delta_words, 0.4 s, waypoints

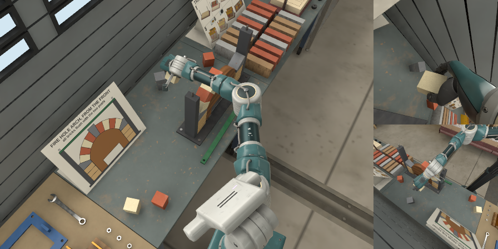R -55 1128 950, 28 89 35, -79 0 62, 50, tips 15 14 124, 23 79 125, 6 79 125, -10 43 56, -22 41 51. Base. Camera 1369, 0 86 51, 100 -1 0

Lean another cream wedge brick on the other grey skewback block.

R up 1 near 1 tipaway 0 close 14t502539488i498480496m500480494r500499501l501499501 B463425500
